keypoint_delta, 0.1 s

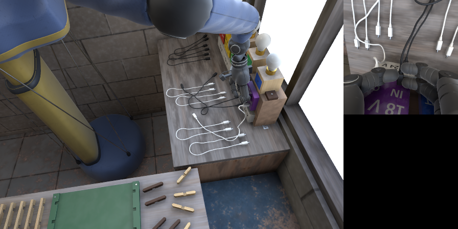R 226 802 648, 13 98 -16, -17 18 97, 4, tips 0 -15 158, 15 9 159, -15 13 160. Camera 1683, -8 81 58, 100 10 0

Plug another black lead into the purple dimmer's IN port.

R507499501500501504502499496t500517489i500486492m500485492
